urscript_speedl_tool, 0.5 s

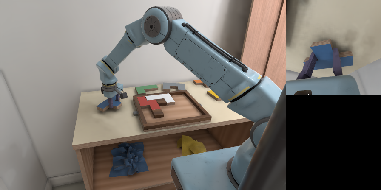R -150 453 703, 1 100 -1, -48 0 -88, 43. Base. Camera 486, 0 49 87, 100 0 0

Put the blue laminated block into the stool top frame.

speedl(in_tool([0.101, -0.069, -0.084, 0.01, -0.01, 0.85]), a=5)
rq_move(149)
set_base([0.000, 0.000, 0.000])
